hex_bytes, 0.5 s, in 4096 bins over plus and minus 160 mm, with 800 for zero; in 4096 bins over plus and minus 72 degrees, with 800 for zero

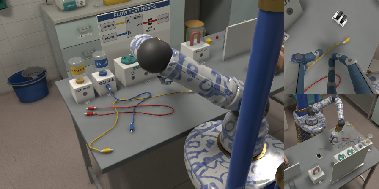R 84 632 1020, 41 86 29, 59 -1 -81, 18, tips 0 -34 146, 8 4 147, -7 4 147. Base. Camera 720, -4 57 82, 100 6 0

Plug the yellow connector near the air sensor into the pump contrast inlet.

9D79D4A606DB7EBA0FE04800800800800800800800800800800800800
